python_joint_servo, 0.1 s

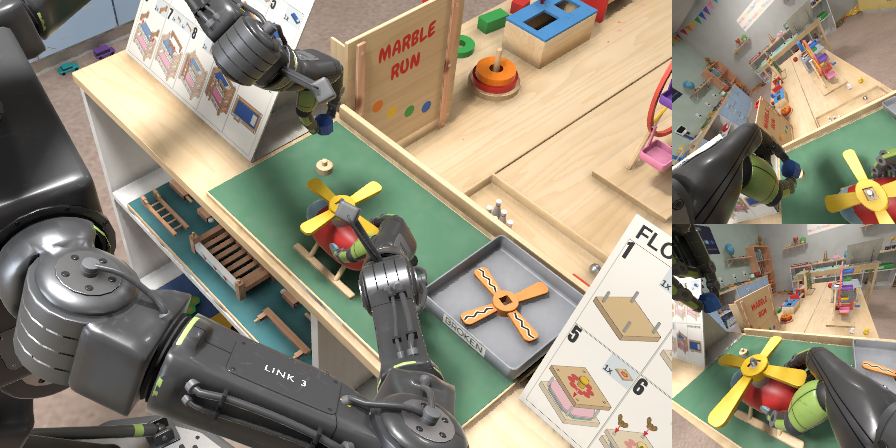R joints 67 48 -98 106 54 -14 74, 450 -29 77, -19 70 -69, 96 28 1, 46, tips 16 17 125, 21 78 126, 4 78 126, -13 73 121, -28 90 109. L joints 100 27 -99 120 55 -100 113, 464 92 219, 11 6 -99, -92 -37 -12, 12, tips 14 -28 124, 16 -65 126, 6 -45 63, -10 -43 56, -22 -41 51. Torso joints 400. Base. Camera 17 -716 994, 34 59 -73, 87 -50 0
right.servo_j([1.161, 0.831, -1.711, 1.846, 0.937, -0.241, 1.299])
right.gripper.move(0.046)
right.move_thumb(0.016, 0.017, 0.125)
right.move_index(0.021, 0.078, 0.126)
right.move_middle(0.004, 0.078, 0.126)
right.move_ring(-0.013, 0.073, 0.121)
right.move_little(-0.028, 0.090, 0.109)
left.servo_j([1.737, 0.475, -1.736, 2.095, 0.957, -1.750, 1.972])
left.gripper.move(0.012)
left.move_thumb(0.014, -0.028, 0.124)
left.move_index(0.016, -0.065, 0.126)
left.move_middle(0.006, -0.045, 0.063)
left.move_ring(-0.010, -0.043, 0.056)
left.move_little(-0.022, -0.041, 0.051)
torso.move(0.400)
base.move(0.000, 0.000, 0.000)

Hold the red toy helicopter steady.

right.servo_j([1.159, 0.829, -1.713, 1.841, 0.938, -0.237, 1.297])
right.gripper.move(0.029)
right.move_thumb(0.018, 0.050, 0.115)
right.move_index(0.020, 0.059, 0.122)
right.move_middle(0.004, 0.067, 0.122)
right.move_little(-0.028, 0.089, 0.109)
left.servo_j([1.760, 0.301, -1.770, 1.967, 1.107, -1.791, 2.171])
left.gripper.move(0.000)
left.move_thumb(0.016, -0.047, 0.118)
left.move_index(0.018, -0.045, 0.119)
left.move_ring(-0.011, -0.043, 0.055)
